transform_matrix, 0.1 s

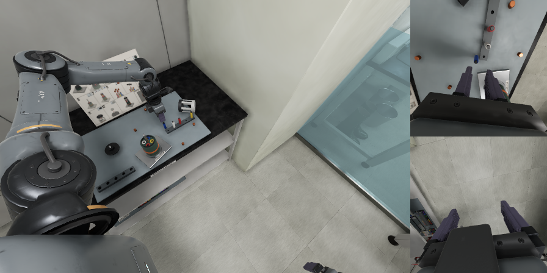R 455 -300 837, 0 0 -100, 0 -100 0, 94. L 320 628 916, 0 -1 -100, -3 -100 1, 30. Base. Head 55 59. Camera 199 55 1623, 29 42 -86, 82 -58 0
right matrix: 1.000 0.000 0.001 0.455 0.000 -1.000 0.000 -0.300 0.001 0.000 -1.000 0.837; gripper: 0.094
left matrix: 1.000 -0.027 0.004 0.320 -0.027 -1.000 -0.006 0.628 0.004 0.006 -1.000 0.916; gripper: 0.030
base: 0.000 0.000 0.000
head: 0.954 1.037

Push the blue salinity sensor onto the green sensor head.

right matrix: 1.000 0.000 0.000 0.455 0.000 -1.000 0.001 -0.300 0.000 -0.001 -1.000 0.837
left matrix: 1.000 -0.001 0.009 0.327 -0.001 -1.000 0.001 0.634 0.009 -0.001 -1.000 0.888
